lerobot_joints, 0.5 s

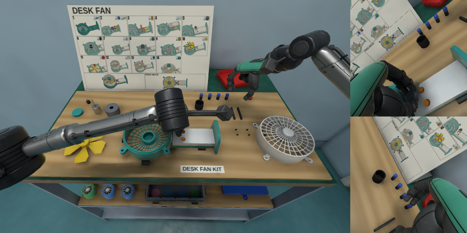R joints 55 50 -36 100 67 -73 -3, 570 -218 119, 0 0 -100, 82 58 0, 46, tips 15 16 124, 23 77 125, 6 77 125, -10 40 66, -21 40 60. L joints 65 26 -72 120 27 -100 77, 441 -11 76, 0 0 -100, -100 1 0, 13, tips 15 -33 124, 24 -61 126, 6 -62 125, -10 -43 56, -22 -42 51. Torso joints 222. Base. Head 0 40. Camera 150 0 469, 66 0 -75, 0 -100 0
{"right_j1.pos": 54.6, "right_j2.pos": 50.1, "right_j3.pos": -36.0, "right_j4.pos": 99.7, "right_j5.pos": 67.0, "right_j6.pos": -73.0, "right_j7.pos": -3.0, "right_grip.pos": 48, "right_thumb_x.pos": 15.2, "right_thumb_y.pos": 16.2, "right_thumb_z.pos": 124.1, "right_index_x.pos": 23.3, "right_index_y.pos": 77.5, "right_index_z.pos": 125.3, "right_middle_x.pos": 6.3, "right_middle_y.pos": 77.2, "right_middle_z.pos": 125.1, "right_ring_x.pos": -9.7, "right_ring_y.pos": 40.4, "right_ring_z.pos": 66.2, "right_little_x.pos": -21.4, "right_little_y.pos": 39.5, "right_little_z.pos": 59.7, "left_j1.pos": 65.4, "left_j2.pos": 25.9, "left_j3.pos": -72.3, "left_j4.pos": 120.2, "left_j5.pos": 27.1, "left_j6.pos": -99.6, "left_j7.pos": 77.0, "left_grip.pos": 14, "left_thumb_x.pos": 14.7, "left_thumb_y.pos": -33.0, "left_thumb_z.pos": 124.3, "left_index_x.pos": 23.8, "left_index_y.pos": -60.9, "left_index_z.pos": 126.0, "left_middle_x.pos": 5.8, "left_middle_y.pos": -61.7, "left_middle_z.pos": 124.7, "left_ring_x.pos": -10.4, "left_ring_y.pos": -43.0, "left_ring_z.pos": 55.9, "left_little_x.pos": -22.0, "left_little_y.pos": -41.9, "left_little_z.pos": 51.1, "t1.pos": 221.6, "forward.pos": 0.0, "left.pos": 0.0, "turn_left.pos": 0.0, "pan.pos": 0.2, "tilt.pos": 40.0}

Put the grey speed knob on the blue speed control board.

{"right_j1.pos": 54.6, "right_j2.pos": 50.1, "right_j3.pos": -36.0, "right_j4.pos": 99.7, "right_j5.pos": 67.0, "right_j6.pos": -73.0, "right_j7.pos": -3.0, "right_grip.pos": 48, "right_thumb_x.pos": 15.1, "right_thumb_y.pos": 15.7, "right_thumb_z.pos": 124.5, "right_index_x.pos": 23.3, "right_index_y.pos": 77.7, "right_index_z.pos": 125.3, "right_middle_x.pos": 6.3, "right_middle_y.pos": 77.4, "right_middle_z.pos": 125.2, "right_ring_x.pos": -10.5, "right_ring_y.pos": 40.0, "right_ring_z.pos": 66.2, "right_little_x.pos": -21.1, "right_little_y.pos": 39.7, "right_little_z.pos": 59.8, "left_j1.pos": 65.2, "left_j2.pos": 25.0, "left_j3.pos": -74.8, "left_j4.pos": 119.1, "left_j5.pos": 24.7, "left_j6.pos": -100.8, "left_j7.pos": 77.1, "left_grip.pos": 0, "left_thumb_x.pos": 16.7, "left_thumb_y.pos": -49.8, "left_thumb_z.pos": 119.2, "left_index_x.pos": 21.8, "left_index_y.pos": -50.8, "left_index_z.pos": 122.8, "left_middle_x.pos": 6.4, "left_middle_y.pos": -55.0, "left_middle_z.pos": 122.0, "left_ring_x.pos": -10.1, "left_ring_y.pos": -42.4, "left_ring_z.pos": 56.0, "left_little_x.pos": -21.3, "left_little_y.pos": -41.1, "left_little_z.pos": 51.0, "t1.pos": 221.6, "forward.pos": 0.2, "left.pos": 0.0, "turn_left.pos": 0.0, "pan.pos": 0.2, "tilt.pos": 40.0}
